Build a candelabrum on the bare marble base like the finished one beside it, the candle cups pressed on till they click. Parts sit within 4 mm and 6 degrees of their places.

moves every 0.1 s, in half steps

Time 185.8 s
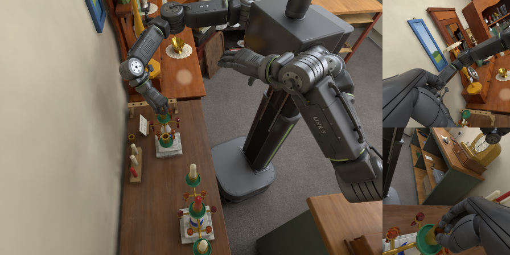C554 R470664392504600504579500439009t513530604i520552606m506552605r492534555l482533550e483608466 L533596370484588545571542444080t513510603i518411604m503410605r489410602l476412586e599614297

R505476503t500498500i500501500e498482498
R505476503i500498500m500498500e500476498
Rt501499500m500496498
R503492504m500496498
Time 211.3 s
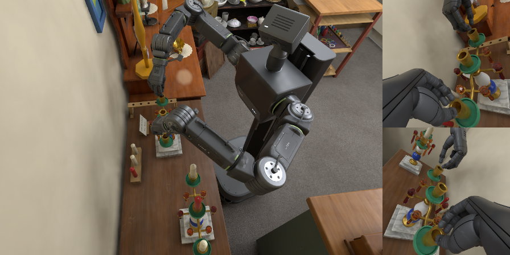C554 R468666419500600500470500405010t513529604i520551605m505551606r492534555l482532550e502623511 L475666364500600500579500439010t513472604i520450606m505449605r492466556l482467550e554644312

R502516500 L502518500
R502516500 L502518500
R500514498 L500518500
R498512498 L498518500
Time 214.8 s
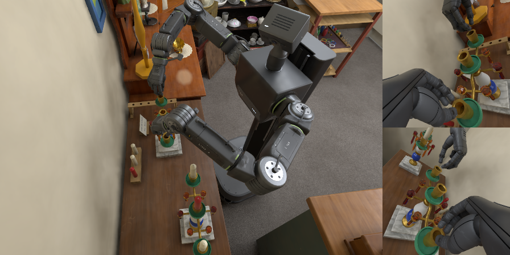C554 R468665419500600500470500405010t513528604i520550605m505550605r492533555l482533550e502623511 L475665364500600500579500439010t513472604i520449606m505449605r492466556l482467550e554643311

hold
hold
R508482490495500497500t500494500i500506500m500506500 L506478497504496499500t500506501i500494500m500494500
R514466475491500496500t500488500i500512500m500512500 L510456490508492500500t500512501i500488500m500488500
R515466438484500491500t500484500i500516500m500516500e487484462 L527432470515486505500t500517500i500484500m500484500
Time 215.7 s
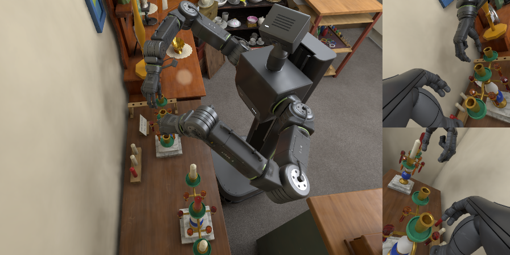C554 R464661397508599485470488405044t513511604i520567605m505568605r492533555l482533550e495621497 L485645353490598517587517454049t513491605i520430606m506429605r492466556l482467550e566640305

R406544422482500493500e451554412 L567420436526476519500
R401564441485502495500 L573428435526476521500
R404582455485502497500 L577440434525478524500e609514473
R412596464487502498500 L566460443520480521500
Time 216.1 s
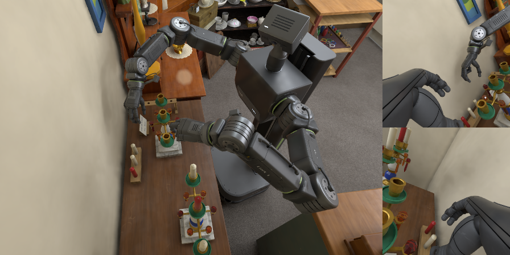C554 R446672386512596476469481407045t513511604i520568605m505568605r492533555l482533550e487632483 L497633341474592530589535471050t513492605i520429606m506429605r492466556l482467550e584642298

R417606471488502500500 L551478456517486517500
R424614476490502500500 L530492474510492510500
R429616479489500498500 L514498489507496507500
R444608482491498498500e494586428
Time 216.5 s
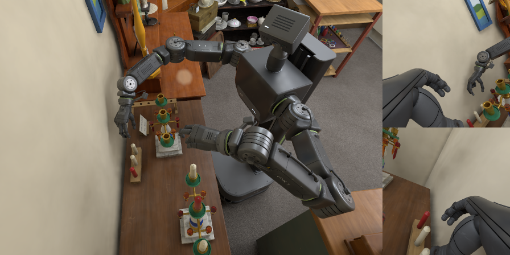C554 R433691381514595470469476408045t513511604i520568605m505568605r492533555l482533550e483649472 L502631336466587535588543479050t513492605i520429606m506429605r492466556l482467550e595645297

R461594487493498495500
R480566492495496497500 L502498502
R493542497497496496500
R500520500
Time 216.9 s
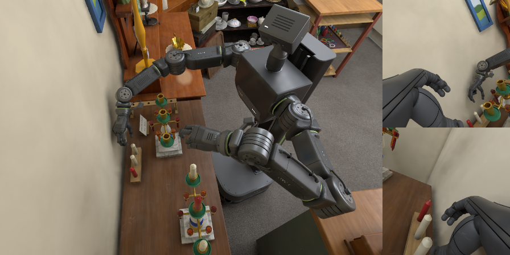C554 R429702379517593468471474408045t513511604i520568605m505568605r492533555l482533550e483659463 L502631336466587535588543479050t513492605i520429606m506429605r492466556l482467550e596645296

hold
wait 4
R501498504 L501498504
R501496506
hold
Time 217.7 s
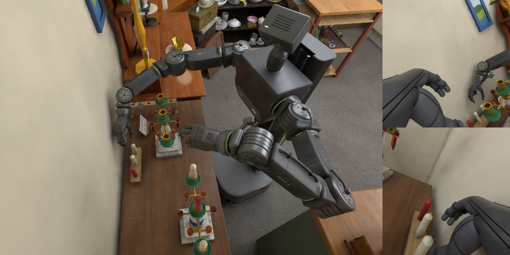C554 R429703380517593468471474408045t513511604i520568605m505568605r492533555l482533550e483660462 L502631336466587535588543479050t513492605i520429606m506429605r492466556l482467550e596645296

L501500504
hold
hold
R502500502
R506510501t500506500i500495500m500495500
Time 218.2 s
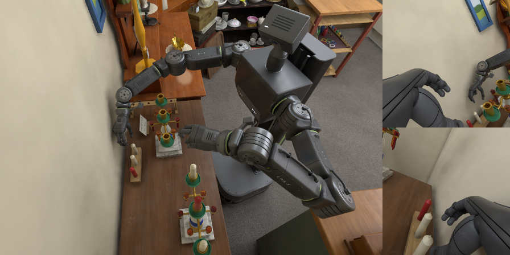C554 R429703380517593468471474408045t513511604i520568605m505568605r492533555l482533550e483660462 L502631336466587535588543479050t513492605i520429606m506429605r492466556l482467550e596645296

R512528498
R516544497i500495500m500495500
R516548497t500504500i500494500m500495500
R514544497t500504500i500494500m500495500
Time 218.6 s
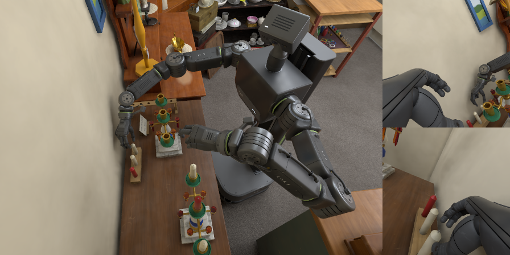C554 R431709379517593468471474408033t513517604i520561605m505562605r492533555l482533550e484663462 L502631336466587535588543479050t513492605i520429606m506429605r492466556l482467550e596645296

R512532498i500494500m500495500
R508520500t500504500i500494500m500495500
Rt500504500i500494500m500495500
R503502504t500504500i500494500m500495500
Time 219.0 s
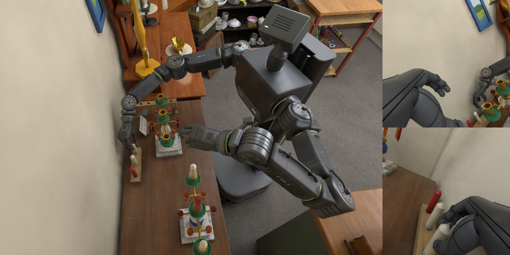C554 R432714378517593468471474408023t513520604i520555606m505556605r492533555l482533550e484666462 L502631336466587535588543479050t513492605i520429606m506429605r492466556l482467550e596645296

Rt500504500i500494500m500495500
Rt500504500i499494500m500495500
Rt500499500i499499499m500495500
Rt500502500i499496499m500499500
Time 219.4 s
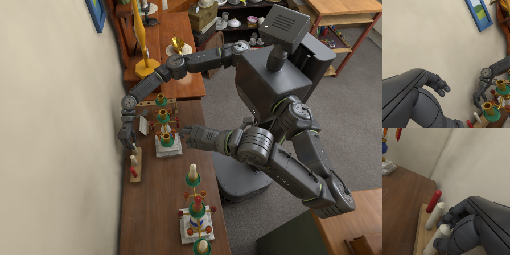C554 R432714378517593468471474408016t513522605i520550606m505551606r492533555l482533550e484666462 L502631336466587535588543479050t513492605i520429606m506429605r492466556l482467550e596645296

Rt500508498i499495498m500499499r500500499l500500499
R502498502t501514496i499493498m500497498r500500497l500500498
R502496502
R502486502t501512497i499493498m500495498l501500498
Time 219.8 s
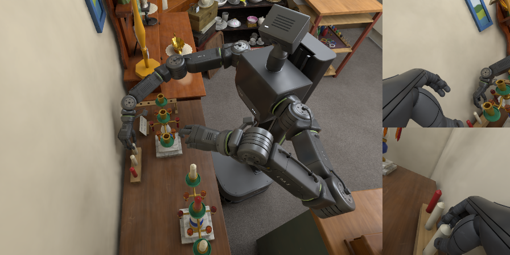C554 R432714378517593468471474408014t513524604i520549606m505551605r492533553l482533549e484666462 L502631336466587535588543479050t513492605i520429606m506429605r492466556l482467550e596645296

R502474502r500500498l501500498
R503460504r500500498
R505446503
R510428500500498500500r500500498l500500498e496456509
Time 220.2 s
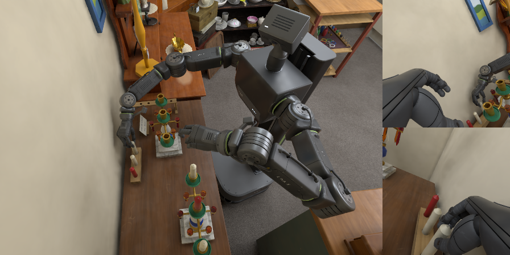C554 R432708378517593469471474408014t512523604i521549606m506551605r492533551l483533547e483663464 L502631336466587535588543479050t513492605i520429606m506429605r492466556l482467550e596645296

R524410497e494440520
R540394495498496500500
R549386493t502513497i498493498r500501498l500501498
R554382494500496500500m499494498
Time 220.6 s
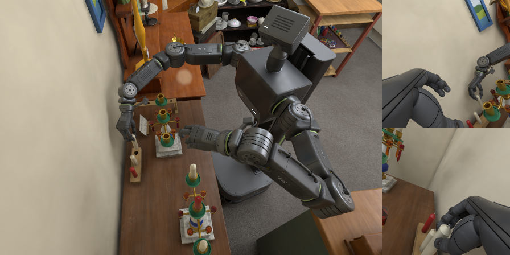C554 R437691377517593468472474408014t512524604i521549606m506551605r492533549l482533545e483651469 L502631336466587535588543479050t513492605i520429606m506429605r492466556l482467550e596645296

R554382496e506426519
R556382495500496500500t502513496r500501499l500501499e509426517
R558384495e513428514
R565388490500496498500e516434509
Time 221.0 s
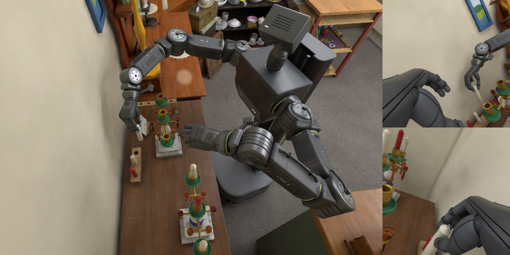C554 R447670376517593469474474407013t513524605i520549606m505550605r492535548l482534543e484638473 L502631336466587535588543479050t513492605i520429606m506429605r492466556l482467550e596645296

R572394484e519436505
R581402476i499492497r499501499l500501500
R590416469500498500500
R591434464500496500500
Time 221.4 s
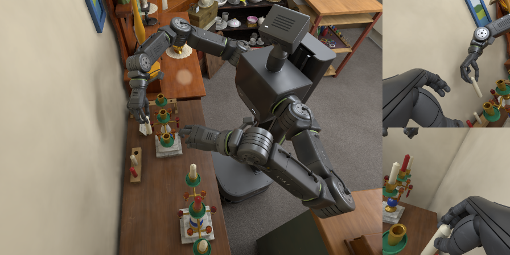C554 R460653371518593469475474407013t513523604i521548606m505550605r491536547l482535543e488626474 L502631336466587535588543479050t513492605i520429606m506429605r492466556l482467550e596645296

R582454468
R561474476
R540492486
R521502494498498500500
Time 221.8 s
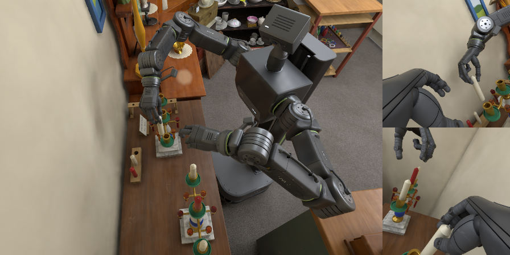C554 R472647366519593470476474406013t513523604i521548606m505550605r491536547l482535543e491620472 L502631336466587535588543479050t513492605i520429606m506429605r492466556l482467550e596645296

hold
hold
R503500504500500498500
hold
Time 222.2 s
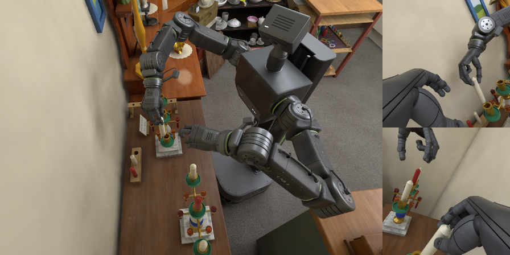C554 R473647365519593469477474406013t513523604i521548606m505550605r491536547l482535543e490621472 L502631336466587535588543479050t513492605i520429606m506429605r492466556l482467550e596645296

hold
R510502498506500501500e506486487
R517506495511500502500
R519512494513500502500
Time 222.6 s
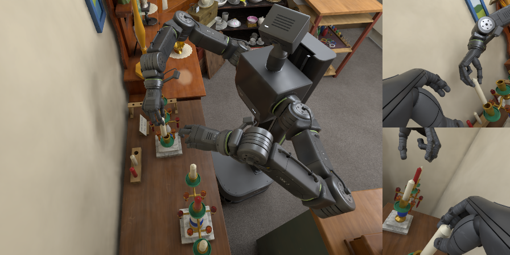C554 R474648365519594471477476406013t513523604i521548606m505550605r491536547l482535543e491619471 L502631336466587535588543479050t513492605i520429606m506429605r492466556l482467550e596645296

R514520497
R506528501
R501534504
R501530504
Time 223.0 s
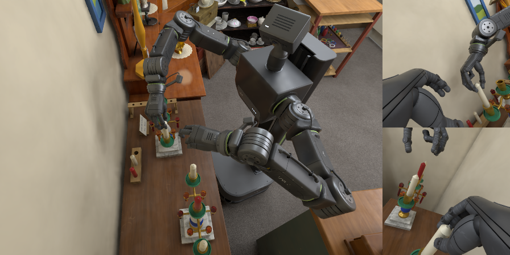C554 R476653364519595475477480405013t513523604i521548606m505550605r491536547l482535543e491619470 L502631336466587535588543479050t513492605i520429606m506429605r492466556l482467550e596645296

R501522504
R500512502
R496504503
R494500501
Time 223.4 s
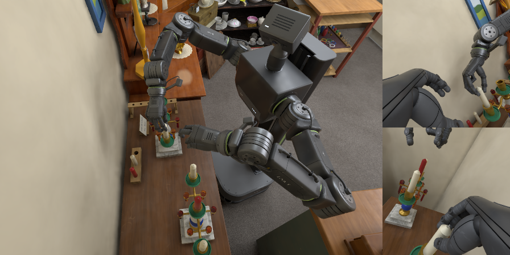C554 R476656364519595475477480405013t513523604i521548606m505550605r491536547l482535543e490620470 L502631336466587535588543479050t513492605i520429606m506429605r492466556l482467550e596645296

R494498501
hold
R498498502
hold
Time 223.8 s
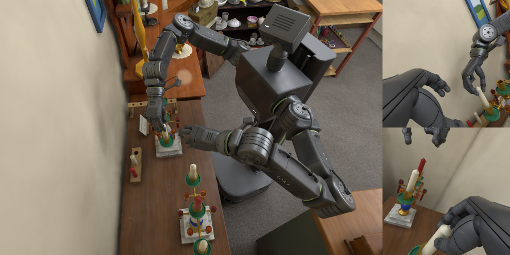C554 R475656364519595475477480405013t513523604i521548606m505550605r491536547l482535543e490621469 L502631336466587535588543479050t513492605i520429606m506429605r492466556l482467550e596645296

hold
hold
R498500502
R496500503
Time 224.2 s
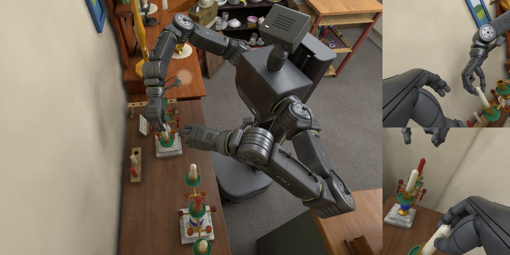C554 R474656364519595475477480405013t513523604i521548606m505550605r491536547l482535543e490621469 L502631336466587535588543479050t513492605i520429606m506429605r492466556l482467550e596645296

hold
R496498503
R498498502
hold
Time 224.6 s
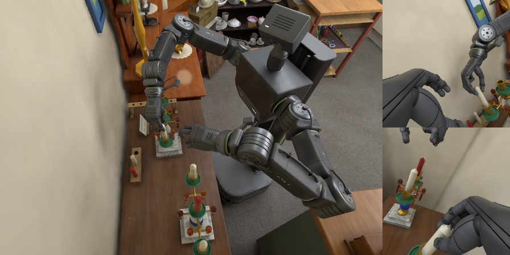C554 R474656364519595475477480405013t513523604i521548606m505550605r491536547l482535543e490621469 L502631336466587535588543479050t513492605i520429606m506429605r492466556l482467550e596645296

hold
Rt501510498i498495498m500496498
R501496504t500503499i499498499m500499499
Rt500499500i500501500m500501500
R501494504t500499500m500501500
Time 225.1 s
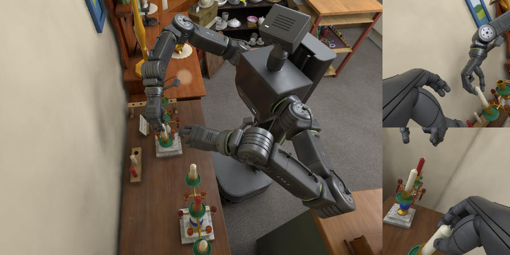C554 R474656364519595475477480405015t513522605i521549606m505551605r491536547l482535543e490621469 L502631336466587535588543479050t513492605i520429606m506429605r492466556l482467550e596645296

R497478505t500499500i500502500m500502500
R493460507t500498500i500502500m500503500e507486495
R500444520500498500500t500495500i500507500m500507500r500499501l500499501
R512440541502498500500t500490500i500514500m500512500r500498503l500500502
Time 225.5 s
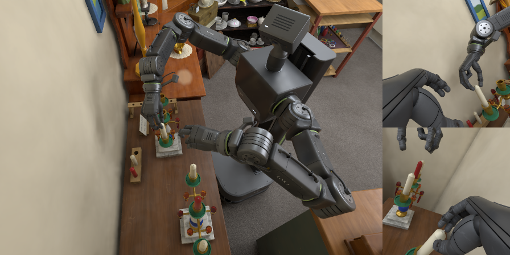C554 R473650365519595476477480405021t513520605i521552606m505554605r491535547l482535543e491619469 L502631336466587535588543479050t513492605i520429606m506429605r492466556l482467550e596645296

R534452571504498499500t500486500i499517500m500515500r500499505l500499503
R553472596506496499500t500490500i499514500m500512500l501498505
R566484612506496497500t500496500r500500502e524486605
R571490617506494497500r500500502l500500502e529490609
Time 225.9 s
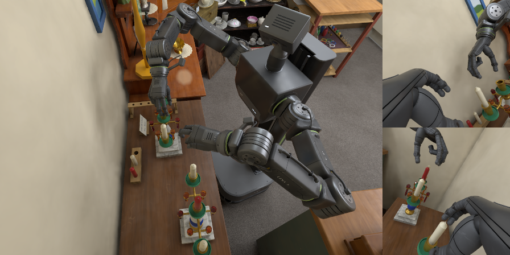C554 R480644379519596478479482404050t512507605i520570606m505569605r491534552l482533548e494616483 L502631336466587535588543479050t513492605i520429606m506429605r492466556l482467550e596645296

R571492619507494497500l500500501
R571496617509494496500r500500502l500500501
R569504617509494496500
R569514617507494497500r500500502e537532601
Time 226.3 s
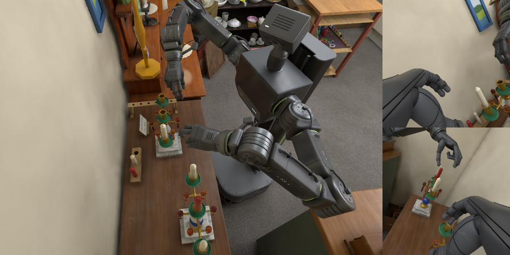C554 R493643400521596482481486403050t512508605i520571606m505570605r491534554l482533549e501617503 L502631336466587535588543479050t513492605i520429606m506429605r492466556l482467550e596645296

R569526615506494497500l501500501e541542600
R566536612506494497500e543552596
R557540595506494497500e538554582
R547540577
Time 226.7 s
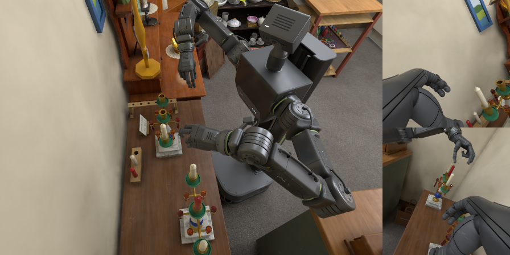C554 R504649419523596485484489402050t513508605i520571606m505570605r491534555l482533550e508625520 L502631337466587535588543479050t513492605i520429606m506429605r492466556l482467550e596645296

R532530551504496497500
R520520531504498497500
R509510515
R505504507
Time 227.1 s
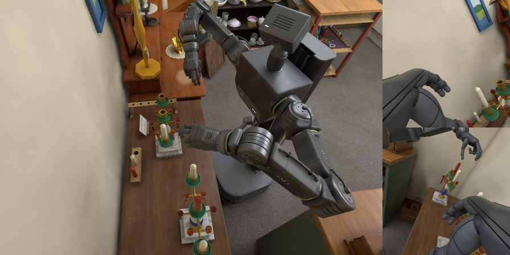C554 R509653426524596487485491402050t512508605i520571606m505570605r491534555l482533550e512631526 L502631337466587535588543479050t513492605i520429606m506429605r492466556l482467550e596645296

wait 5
R502500500
hold
hold
hold
B500500499
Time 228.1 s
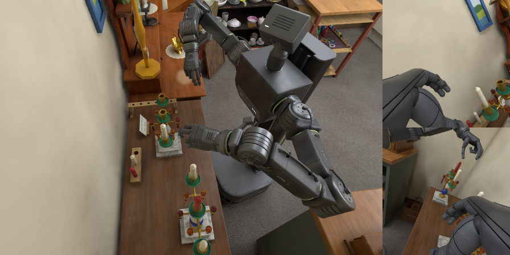C554 R509653426525596488485491402050t512508605i520571606m505570605r491534555l482533550e512631526 L502631337466587535588543479050t513492605i520429606m506429605r492466556l482467550e596645296

B497499492
B493498479
B488497464
B483496451
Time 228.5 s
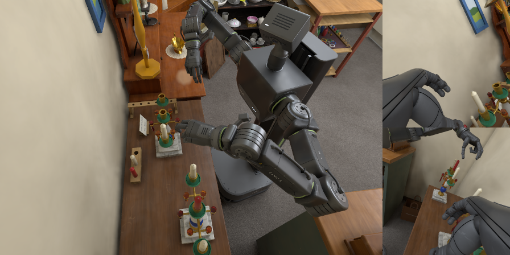C554 R511653432524596486479491403050t512508605i520571606m505570605r491534555l482533550e520631532 L499631343468587537587543474050t513492605i520429606m506429605r492466556l482467550e590645298

B479495440
B476495432
B474495427
B474495426
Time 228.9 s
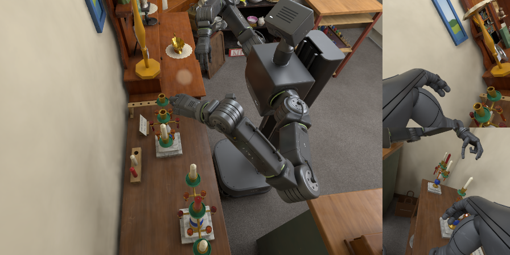C554 R522653454521596482461491408050t512508605i520571606m505570605r491534555l482533550e549631550 L493631369476587542580543458050t513492605i520429606m506429605r492466556l482467550e574645307

B475495428
B477495433
B480496441
B483496452
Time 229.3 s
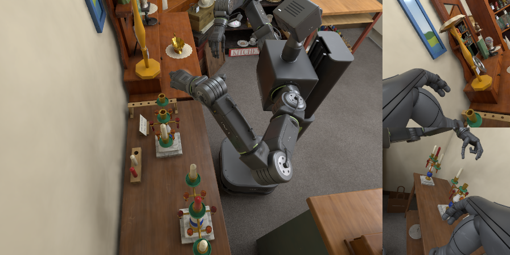C554 R537653473517596478444491418050t512508605i520571606m505570605r491534555l482533550e583631562 L492631396484587546570543443050t513492605i520429606m506429605r492466556l482467550e559645319

L500500498500498500500 B488497465
B493498480
L500498498
L499500496500500500500
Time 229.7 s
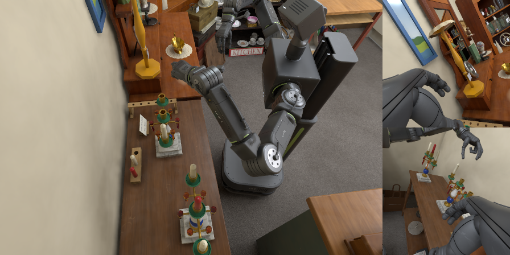C554 R543653479515596477438491422050t513508605i520571606m505570605r491534555l482533550e595631565 L493631406487587547567543439050t513492605i520429606m506429605r492466556l482467550e554645324

hold
hold
hold
hold
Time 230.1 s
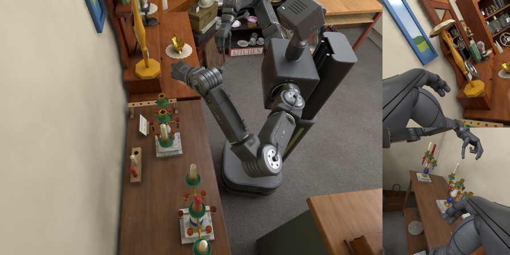C554 R543653479515596477438491422050t513508605i520571606m505570605r491534555l482533550e595631564 L493631405487587547567543439050t513492605i520429606m506429605r492466556l482467550e555645324

hold
hold
L491508487498494498500t500499500i500499500
L480516471493488497500t500490499i500503499m500505499r500500499l500500499
